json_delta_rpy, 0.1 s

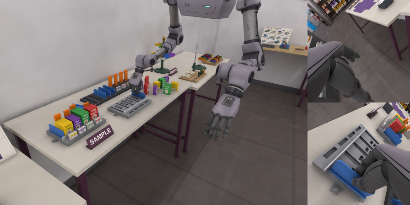R 252 -285 63, -14 -8 -99, 95 26 -16, 0, tips 15 36 124, 21 50 125, 5 49 125, -12 43 56, -28 40 51. L 487 386 220, 0 0 -100, -100 0 0, 96, tips 15 12 123, 26 -105 124, 5 -106 125, -16 -106 122, -40 -102 103. Base. Camera 1128 608 660, -67 -57 -47, -66 75 4

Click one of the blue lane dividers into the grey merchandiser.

{"right": {"position": {"x": -0.5, "y": 1.2, "z": 0.1}}}
